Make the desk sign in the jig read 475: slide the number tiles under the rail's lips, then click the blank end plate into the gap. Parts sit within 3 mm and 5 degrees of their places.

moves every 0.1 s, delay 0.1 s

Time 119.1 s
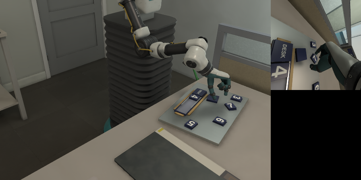C531 R594651491521593471592491538027t515517625i515576626m507544574r490540566l478539559e515618556

R520499491499513505500
R515501494499509503500
R509504497500506502500
R505506499500503501500
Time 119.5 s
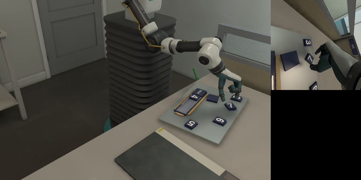C531 R602651487509594468598498519027t515517625i515576626m507544574r490540566l478539559e526613557

R502505500
R500503501
hold
R500500501
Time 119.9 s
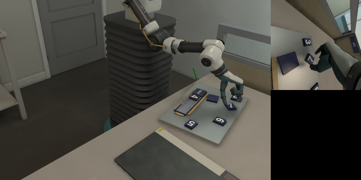C531 R603654486507594468599499517027t515517625i515576626m507544574r490540566l478539559e527612557

hold
hold
hold
R500499500500501500500
R500501499
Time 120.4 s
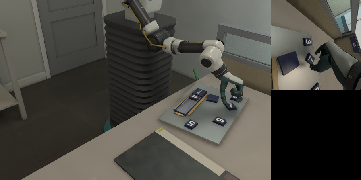C531 R604654486507594468599498516027t515517625i515576626m507544574r490540566l478539559e527612557

R500504499
R499507500
R500508501
R500509501
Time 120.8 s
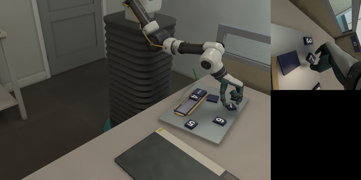C531 R603657485507594468599498516027t515517625i515576626m507544574r490540566l478539559e527611556

R500506502
R500502501
hold
Rt500501499
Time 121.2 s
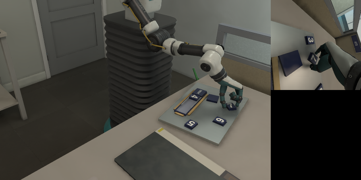C531 R604659486507594468599498516028t515517625i515576626m507544574r490540566l478539559e527611556

hold
R500501501
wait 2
Rt500505500i500495500
hold
Ri500495500
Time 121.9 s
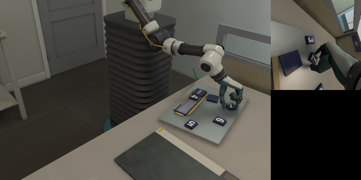C531 R604659485506594468599499516026t515517624i515574626m507544574r490540566l478539559e528611556

Ri500494500
Rt500505500i500494500
Rt500501500i500494500
R500501502i500493499
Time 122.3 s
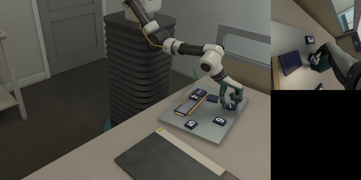C531 R604659485506594468599499516023t515518624i515568626m507544574r490540566l478539559e528611556

Ri500493499
Rt500502500i500497499
Rt501507500i501495499m500500499r500500499l501500499
R499499501t501508499i501494498m500500497r500500497l501500497
R499496501
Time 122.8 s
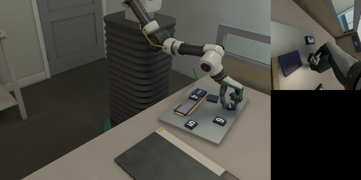C531 R604659486507594468599499516022t514518624i515565626m507544574r490540566l478539559e528611556

R499489501m500500497r500500497
R500481502t501505499i501495499m500500497r500500497l500500498
R498478502500503500500i500495499m500500497r500501498l500501498
R495481501500508500500
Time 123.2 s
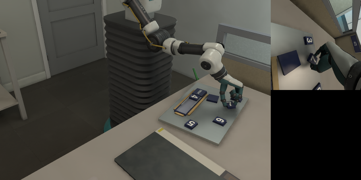C531 R603655486507594468599498516021t515518624i515565625m507544570r490540561l479539556e527612556

R490487500501514500500t500506500
R486492499501521500500
R480497499501528500500
R476498499502534500500
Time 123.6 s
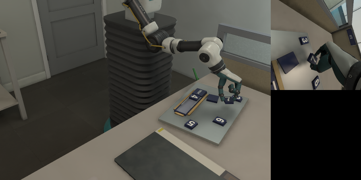C531 R599651485501595468600498497021t515519625i515566625m507544569r490541561l479540555e526614560

R473498498502538499500
R472498497501539499500
R472499497501540499500
R471498496501540499500i501493499m500500499
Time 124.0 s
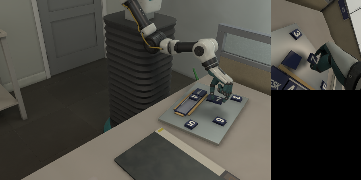C531 R587651484485596476581498442021t515519625i515566625m507544569r490541561l479540555e525619569

R471498496502541499500t500507499r500500499
R471498496501540499500m500500498l500500499
R471498496500540498500r500501499
R469498496500540498500r500501499
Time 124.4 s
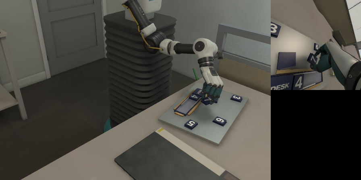C531 R576651482478597488543498410021t515519625i515565626m507544568r490541560l479540554e525619569

R469498496500540498500
R469498496500540498500
R471498497500539498500
R473497497500535499500
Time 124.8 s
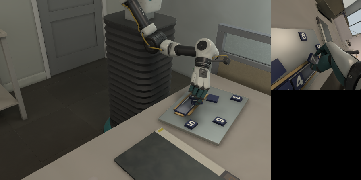C531 R561651481479598502480498402021t515519625i515565626m507544567r490542559l478540554e525617563

R477498498500529499500
R482501499499522499500
R489504500499515500500t500506499i501494498
R494507501500508500500t500505499
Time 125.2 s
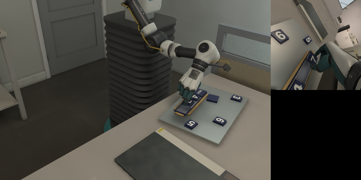C531 R553651480483598508445498417021t515519625i515565626m507544567r490542559l478540554e525615558

R498507501500503500500i501495499m500500501r500500501
R500505501t500506499l501500501
R500502501
hold
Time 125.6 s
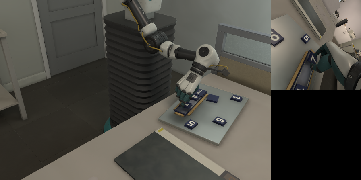C531 R552654480483598509440498420021t514519624i515566626m507544567r490542560l479540554e524614558

hold
hold
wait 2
R500500501
R499501501
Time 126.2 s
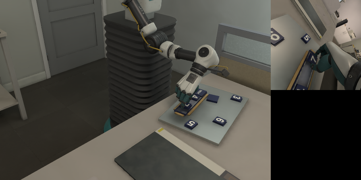C531 R552655480483598509441498420021t514519624i515566626m507544567r490542560l479540555e524615558

R498502500501501500500
R497503500
R497502501
R497501502
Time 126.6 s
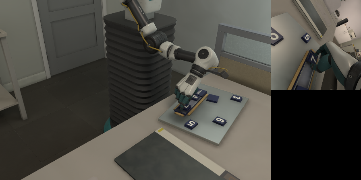C531 R551657479483598511440498420021t514519624i515566626m507544567r490542560l479540555e524614557

R498500502501500501500
R499500501502500503500
R501500500504500506500
R502501500505500507500
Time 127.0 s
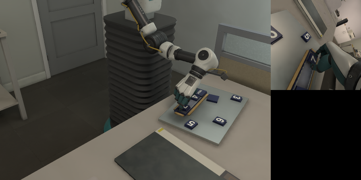C531 R550658480479597514440498420021t514519624i515566626m507544567r490542560l479540555e525613556

R502500500504500506500
R501499501502500503500
R500499501501500502500
R500499501
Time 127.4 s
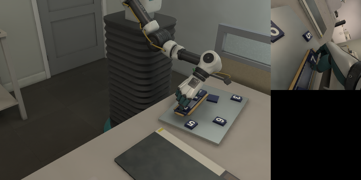C531 R551658480474595518440498420021t514519624i515566626m507544567r490542560l479540555e528610554

Rt501505500
R500499501501500500500
hold
hold
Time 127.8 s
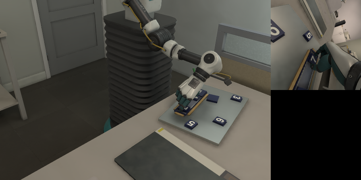C531 R551658479473594519440499420021t514519625i515566626m507544567r490542560l479540555e528609553

R500498502t501504499i500496499
R501498502t500501500i500499500
R502498503t500499500i500501500
R502498503t500497500i500503500
R502498503500499500500t500495500i500505500
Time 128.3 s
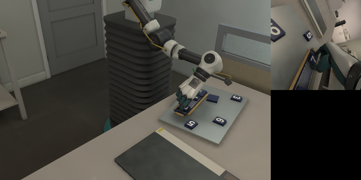C531 R551658480473594519440499420023t514517625i515567626m507544567r490542560l479540555e529609553

R502498503i500510500m500500502r500500502l500500502
R502498503t500501500i500507500m500500505r500498503l500499503
R502498503t501504500m499500505r500498503l500499504
R501498502501500498500i500501499m499500504r500499503
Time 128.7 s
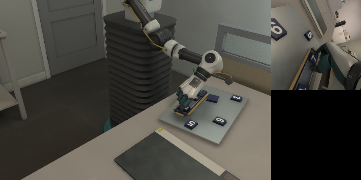C531 R552658481473594519441499419029t515516625i515575626m507544572r490540563l479539557e529609554

R501497502503500497500
R500496502507500495500t500502500m500500502r500500502l500500501
R502495503511500492500
R504494505512500491500
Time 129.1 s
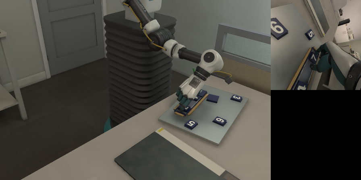C531 R553657482480594528441511420026t515519625i515575625m506544574r490540566l479539559e528609552

R506494509511500492500
R509496514507500495500
R511497517503500497500
R513498519501500499500
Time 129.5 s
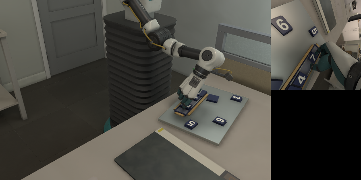C531 R556656486487592538443524422025t515519625i515575625m506544574r490540566l479539559e528608551

R513498518
R512498517
R510498516
R508498513
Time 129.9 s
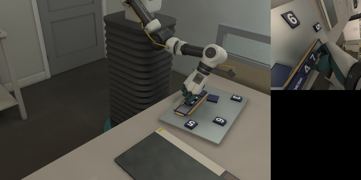C531 R561656493487592538443525422025t515519625i515575625m506544574r490540566l479539559e530609556

R506499510
R504499506
R502498504
R501498503
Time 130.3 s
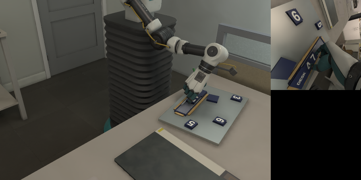C531 R564656496487592538443525422026t515519625i515576625m506544574r490540566l479539559e532609558

Ri500499501
hold
Ri500498501
Ri500497500
hold
Ri500497499
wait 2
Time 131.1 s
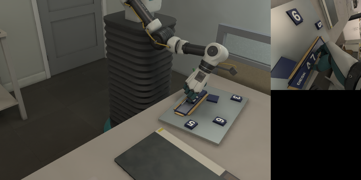C531 R564656496487592538443525422025t515519625i515575626m506544574r490540566l479539559e532609559

R500498501t500499499i500499499
R499497500t500499500
R499495499t500499500
R498492498
R498488498500498500500i500501501
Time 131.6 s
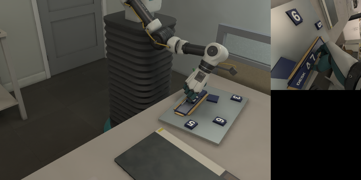C531 R563655495487592538443525422026t515518624i515575625m506544574r490540566l479539559e532609558

R499486496500496501500
R499487492499491501500
R498491487498485502500
R497495481497478503500
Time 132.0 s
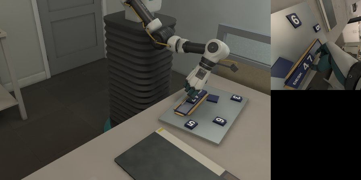C531 R563651493484592537448524418027t515518625i515576626m506544574r490540566l479539559e532609557

R496498476496473503500
R496499473494469503500
R495499472494467503500
R494498472493466502500
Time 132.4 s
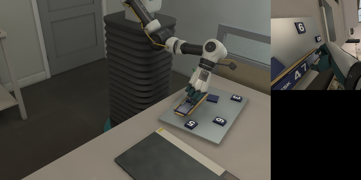C531 R561651483469592523480518404027t515518625i515576626m506544574r490540566l479539559e529610556

R494498471493466501500
R493499471493465500500
R493499471493466500500
R492499473493468499500
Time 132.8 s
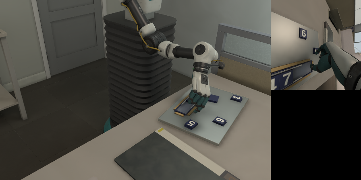C531 R558651469462592497528509404027t515518625i515576626m506544574r490540566l479539559e521615556

R493498475494471498500
R494499481495476498500
R495501486496482498500
R497504491498489498500
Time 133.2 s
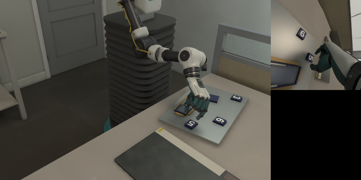C531 R556651458469592475564501423027t515518625i515576626m506544574r490540566l479539559e510618552

R498506496499494499500
R499506499
R500504501500499500500
hold
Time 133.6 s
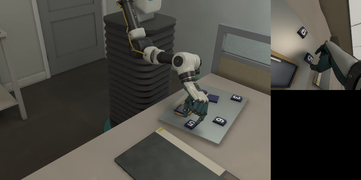C531 R555654455473591470573499431027t515518625i515576626m506544574r490540566l479539559e507619550

hold
R500498501
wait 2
R500500501
R500501501
R500504501499500501500
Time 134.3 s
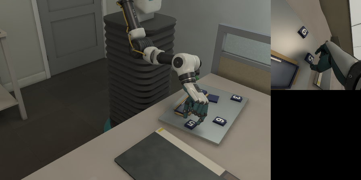C531 R555655454473592470573499431027t515518625i515576626m506544574r490540566l479539559e507619550

R500506501
R500508502
R500508502
R500505501
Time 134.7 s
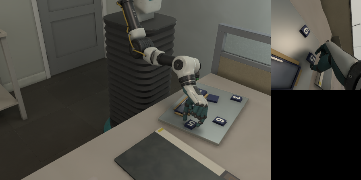C531 R555658454473591469573499431027t515518625i515576626m506544574r490540566l479539559e507619551

R500502501
R500500501
hold
hold
hold
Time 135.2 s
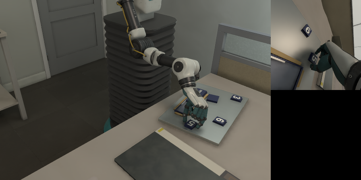C531 R555659454472591469573499431027t514517624i515576626m506544574r490540566l479539559e507619551

hold
R499500501t501506500i500494500
hold
Ri500494500
Rt501506500i500494500
Rt501506500i500494500
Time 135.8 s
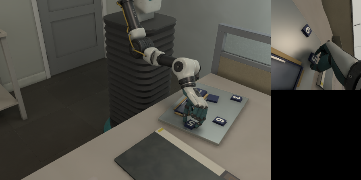C531 R555659455472591469573499431024t514518625i515571626m506544574r490540566l479539559e507619551

Rt501507500i500493500
Rt501504499i500497499
Rt501508498i501494498m500500498r500500499l500500499
R500499500t501509498i501494498m500500497r500500497l500500497
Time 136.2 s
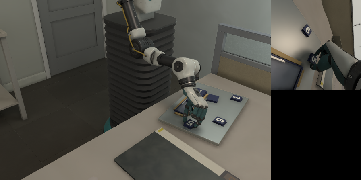C531 R555659455472591469573499431021t515518625i515566626m506544574r490540566l479539559e507619551

R500496500l501500497
R500489501m500500497r500500497
R499481501t501507499i500496499m500500497r500500497l501501498
R499479503500498499500i500495499m500500497r500501498
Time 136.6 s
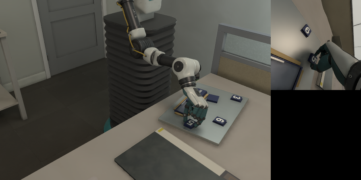C531 R555658454472591470573499431020t515520624i516566625m506544571r491540563l479539557e507619551

R499481505500494499500l500501499
R499486509501487499500
R498491512501481499500
R496496516502474499500
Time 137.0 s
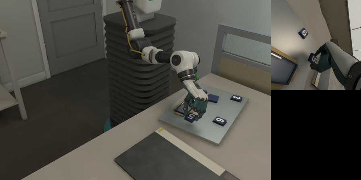C531 R555651456478592467581498441020t515520624i515567626m506544569r491541561l479540555e501620550

R495498519503468499500
R495498521503464499500
R495498522504462499500
R495498522504461500500t500507499i501493498m500500499r499501499
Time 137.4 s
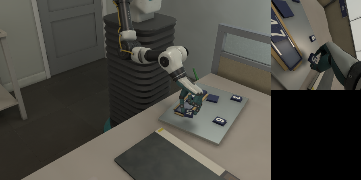C531 R554651463492593463597499477020t515520624i515567626m506544569r491541561l479540555e491621548

R495498521504461500500l500500499
R496498521504461500500m500500498
R496497520504461500500r500500499
R496497519504462501500i501493499l500500499
